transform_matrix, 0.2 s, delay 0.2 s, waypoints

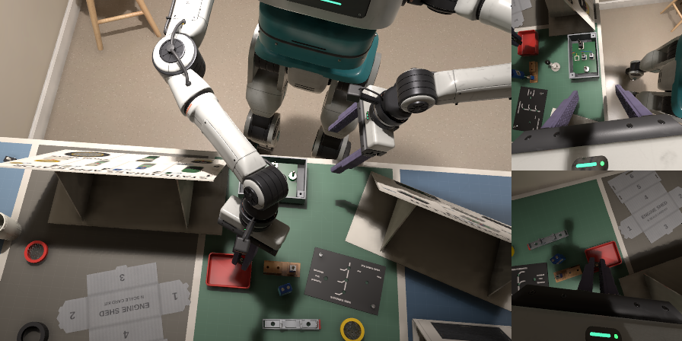R 638 2 81, 35 -8 -93, -21 -98 0, 12. L 342 129 130, 12 -36 -93, -95 -30 0, 90. Base. Camera 785 84 1023, -35 -12 -93, -31 95 0
right matrix: 0.911 -0.211 0.354 0.638 -0.197 -0.977 -0.078 0.002 0.363 0.001 -0.932 0.081; gripper: 0.012
left matrix: 0.278 -0.954 0.115 0.342 -0.885 -0.301 -0.357 0.129 0.375 -0.003 -0.927 0.130; gripper: 0.090
base: 0.000 0.000 0.000

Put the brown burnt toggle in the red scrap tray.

right matrix: 0.896 -0.250 0.367 0.655 -0.233 -0.968 -0.092 -0.009 0.378 -0.003 -0.926 0.058; gripper: 0.000
left matrix: 0.278 -0.954 0.114 0.342 -0.884 -0.301 -0.357 0.128 0.375 -0.002 -0.927 0.130
